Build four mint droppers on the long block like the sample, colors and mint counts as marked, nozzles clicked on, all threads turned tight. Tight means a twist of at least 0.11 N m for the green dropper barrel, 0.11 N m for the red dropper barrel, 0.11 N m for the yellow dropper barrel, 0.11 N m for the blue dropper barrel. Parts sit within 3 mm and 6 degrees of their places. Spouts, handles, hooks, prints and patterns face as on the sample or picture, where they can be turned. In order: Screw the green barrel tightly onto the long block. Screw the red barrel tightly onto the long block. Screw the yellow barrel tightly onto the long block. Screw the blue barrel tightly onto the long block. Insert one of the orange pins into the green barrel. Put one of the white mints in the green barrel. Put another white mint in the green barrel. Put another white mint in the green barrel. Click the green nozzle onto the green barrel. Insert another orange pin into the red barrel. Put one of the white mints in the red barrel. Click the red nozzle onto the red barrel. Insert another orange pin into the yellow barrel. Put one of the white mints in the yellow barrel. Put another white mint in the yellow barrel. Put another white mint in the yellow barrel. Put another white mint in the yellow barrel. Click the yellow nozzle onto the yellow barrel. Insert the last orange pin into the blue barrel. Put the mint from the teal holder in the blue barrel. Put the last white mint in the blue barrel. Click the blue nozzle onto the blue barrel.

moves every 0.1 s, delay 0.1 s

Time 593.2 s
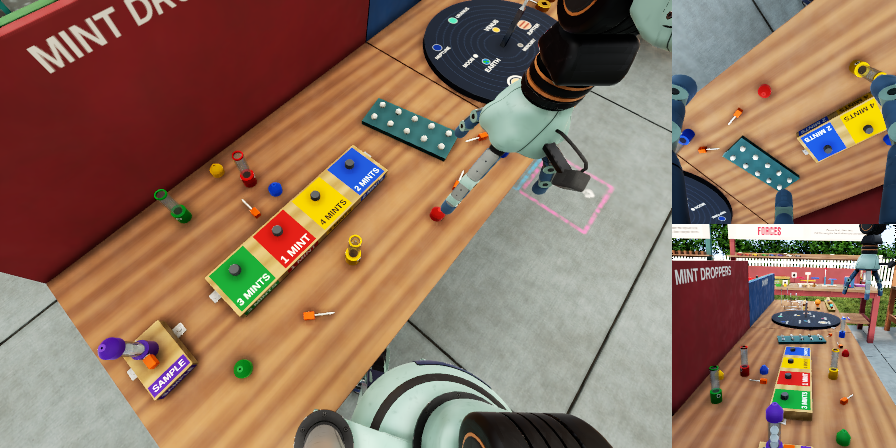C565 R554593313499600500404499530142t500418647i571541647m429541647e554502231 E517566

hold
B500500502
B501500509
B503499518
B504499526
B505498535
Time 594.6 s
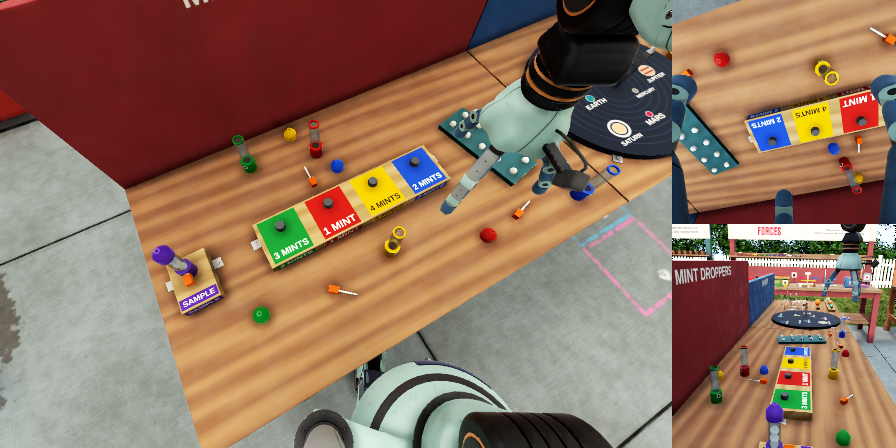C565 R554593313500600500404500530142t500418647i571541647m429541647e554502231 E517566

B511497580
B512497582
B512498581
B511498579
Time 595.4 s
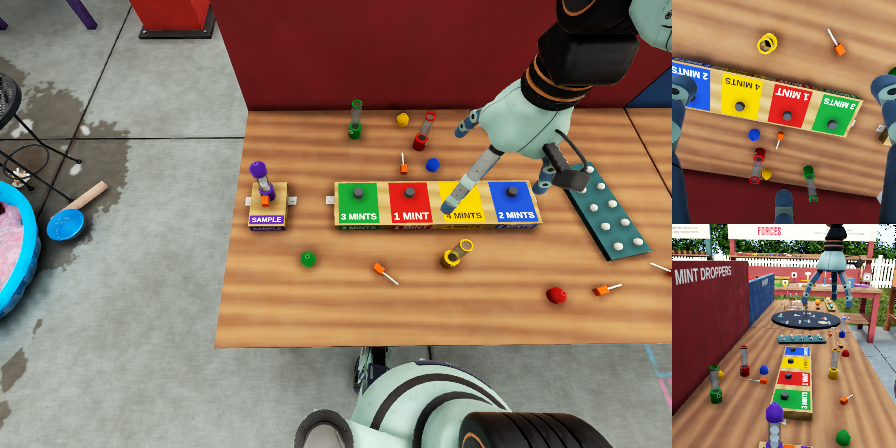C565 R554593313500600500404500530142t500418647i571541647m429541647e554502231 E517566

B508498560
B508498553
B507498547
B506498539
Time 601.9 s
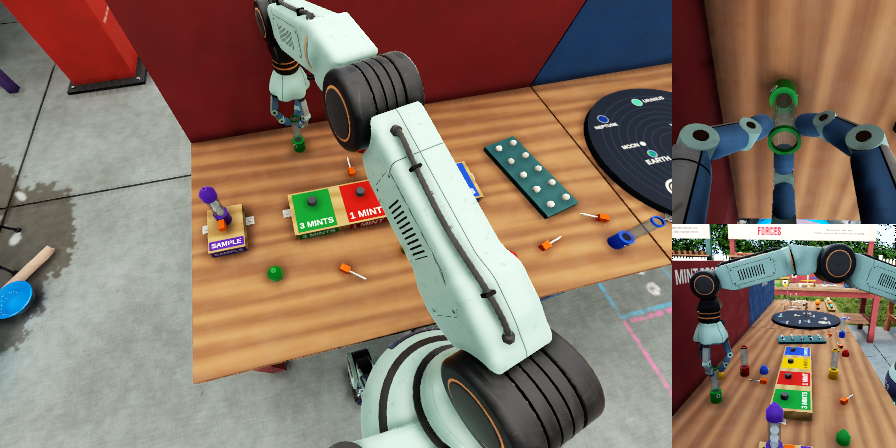C562 R471643405500600500475500403020t500482646i516509646m484509646e511566329 E486562

hold
hold
R500494498500498500500
R501487493500496500500
R503483478500491500500
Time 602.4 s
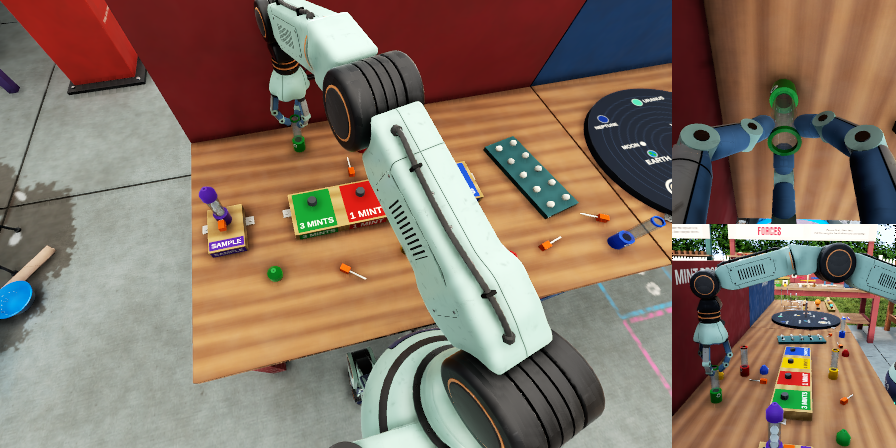C562 R471642405500600500476500403019t500483645i515509645m485509646e511566329 E486562

R504482462500485499500
R506483450499482499500
R506485445499480500500
R507487443499479500500
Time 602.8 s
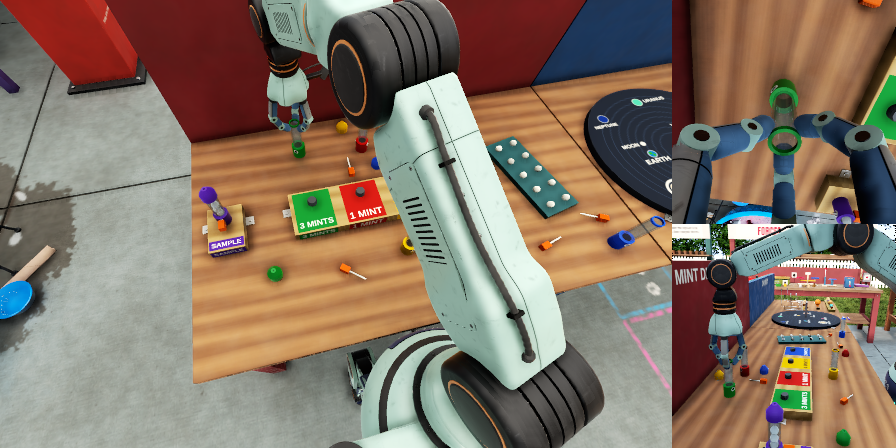C562 R473635390500600500495500400019t500483645i515509645m485509646e514545319 E486562

R507488444499480499500
R506491450499482499500
R504493459499485500500
R503495472499490500500
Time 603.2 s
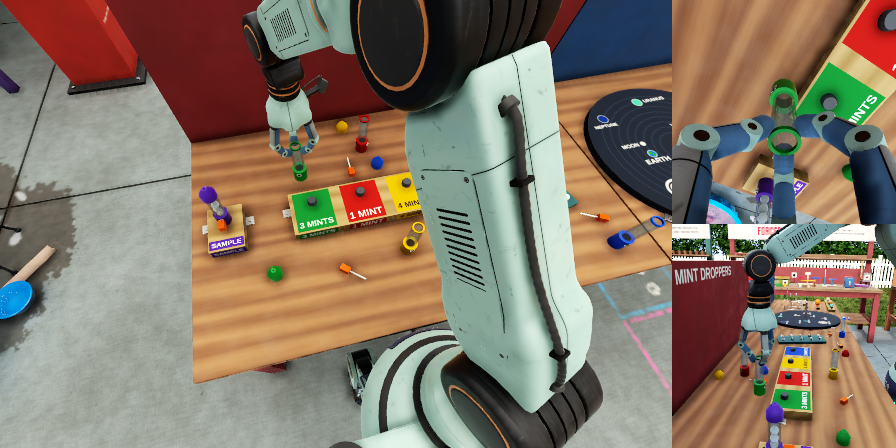C562 R476630367500600501525501403019t500483645i515509645m485509646e519527303 E486562

R502497484499494500500
R501500493
hold
hold
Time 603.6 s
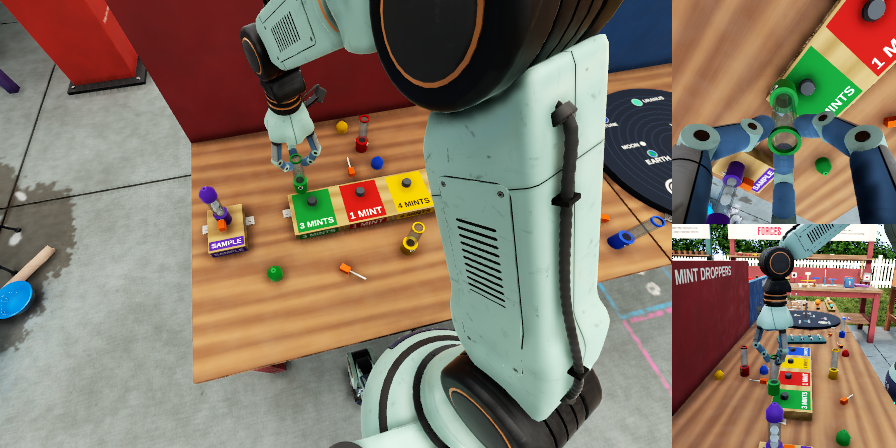C562 R477629358500600500535500406019t500483645i515509645m485509646e521522298 E486562

hold
R508501493
R515502486
R516504486
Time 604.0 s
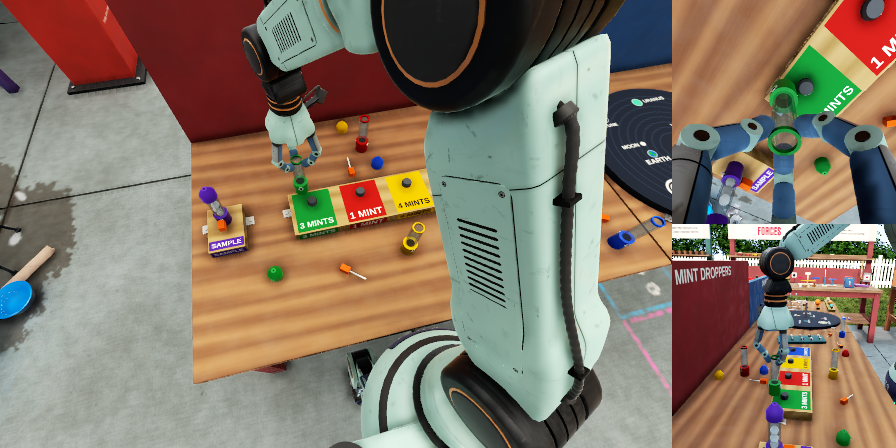C562 R478629357500600500535500406019t500483645i515509645m485509646e522521297 E486562

R512507490
R506509494499500499500
R502510498
R500510500
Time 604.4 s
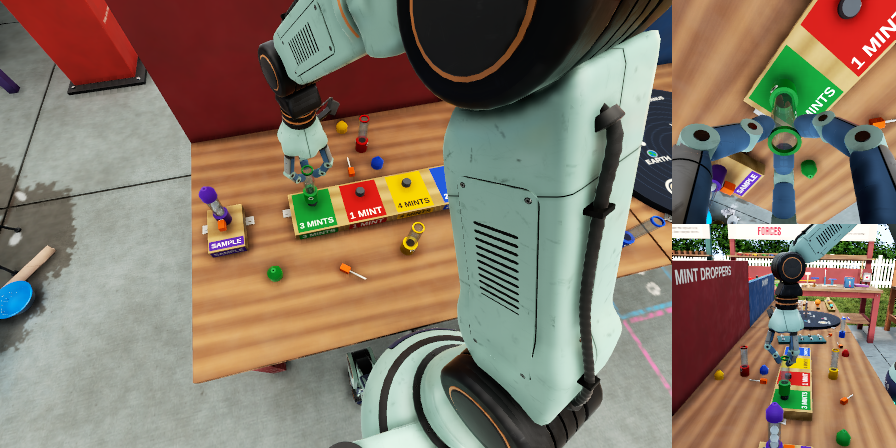C562 R483632353500600500534500406019t500483645i515509645m485509646e524519295 E486562

R500508500
R500504500
hold
hold
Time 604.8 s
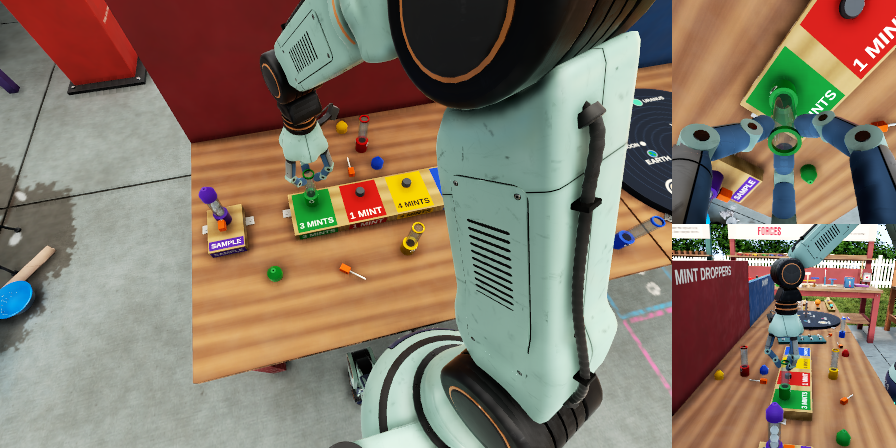C562 R483635353501600500534499406019t500483645i516509645m485509645e523520296 E486562

R500502500500515500500
R500502500500533500500
R499502499500546500500
R499502499500553500500
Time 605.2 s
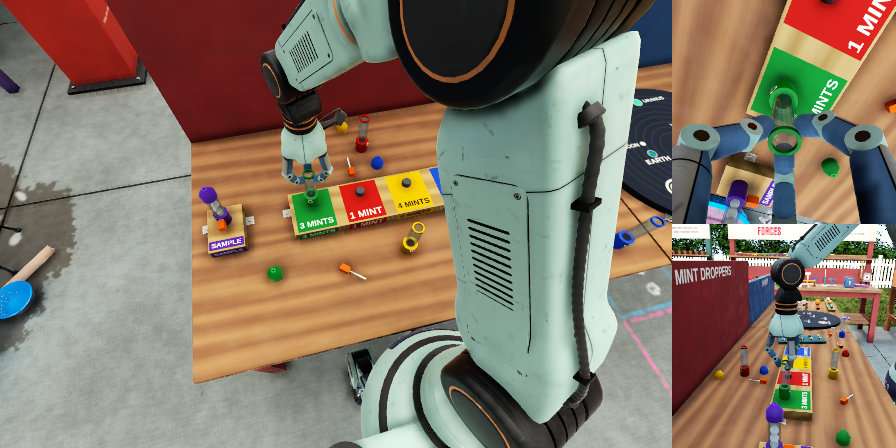C562 R483635353500600499502499400019t500483645i516509645m485509645e523520296 E486562

R500502500500557500500
R500502500501558500500
R499502499501559500500
R499502499500559500500
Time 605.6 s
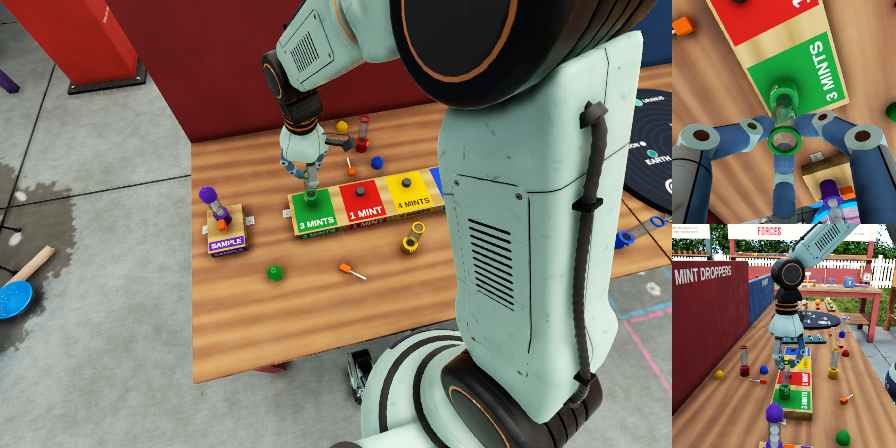C562 R483635353500600500427500432019t500483645i516508645m485509645e523520296 E486562

R499502499500558500500
R499502499500558500500
R499502499500558500500
R499502500500558500500
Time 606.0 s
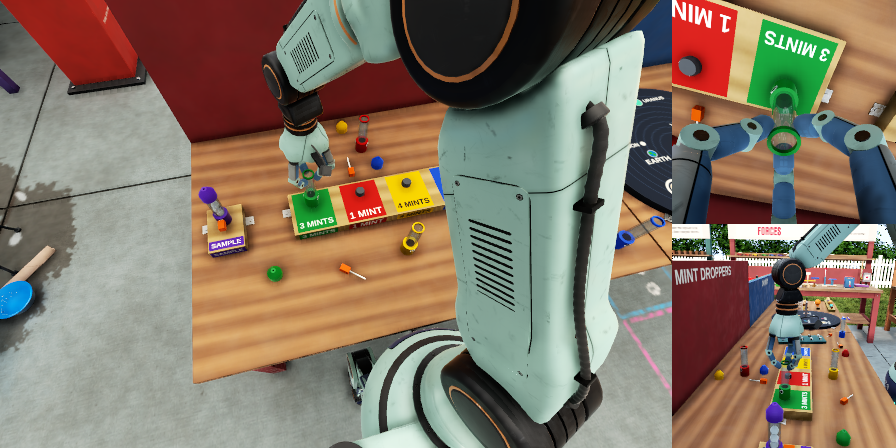C562 R483635353500600500401500513019t500483645i515508645m485508645e523520296 E486562

R499502500500558500500
R499502499500558500500
R499502500500558500500
R499502500500558500500
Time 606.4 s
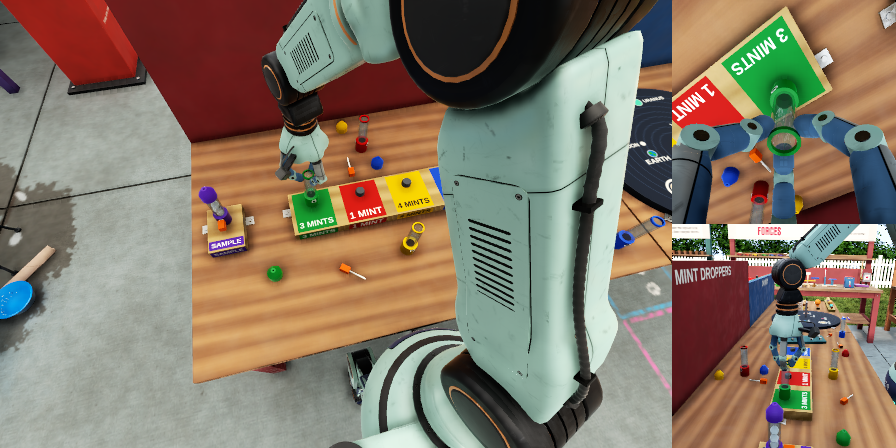C562 R483635353500600500446500584019t500483645i515509645m485509645e523520296 E486562

R499501500501558500500
R499501500501558500500
R499502500500558500500
R499501500500558500500
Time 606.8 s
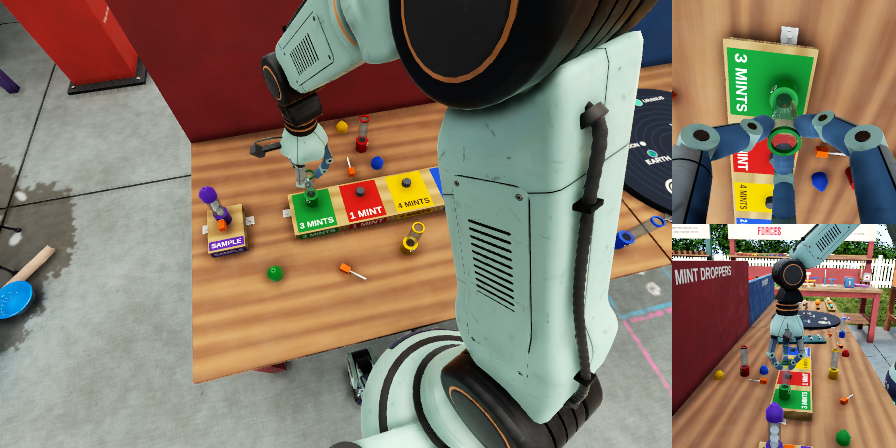C562 R483635353500600500530500595019t500483645i515509645m485509645e523520296 E486562

R499501500501557500500
R499501500501558500500
R499501500500558500500
R499501500500557500500
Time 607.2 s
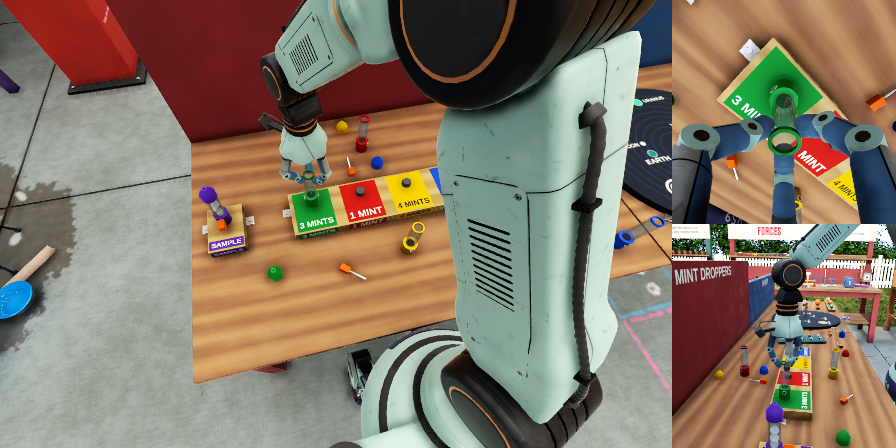C562 R483635353500600500592500539019t500483645i515509645m485509645e523520296 E486562

R500501500501558500500
R500501500501557500500t500516492i479487487m520487487
R499501500500549500500t500506498i492495497m507495497
R499501500500539500500t500499500i500501500m499501500
